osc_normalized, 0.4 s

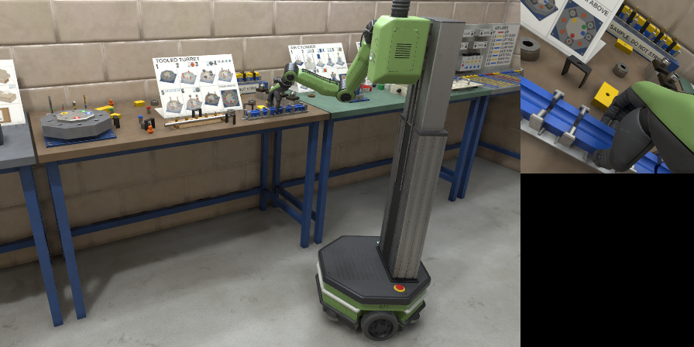R 490 -395 898, 3 4 -100, 47 -88 -2, 34, tips 15 22 124, 24 71 125, 6 71 125, -10 43 56. Base. Camera 565 1694 1472, -1 -91 -41, -100 -1 3

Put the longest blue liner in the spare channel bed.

[0.002, 0.000, -0.037, 0.014, -0.005, -0.003, 0.60, 0.000, 0.000, 0.000, 0.000, 0.000, 0.000, 0.000, 0.000, 0.000, 0.000, 0.000, 0.000, 0.000, 0.000, 0.000]
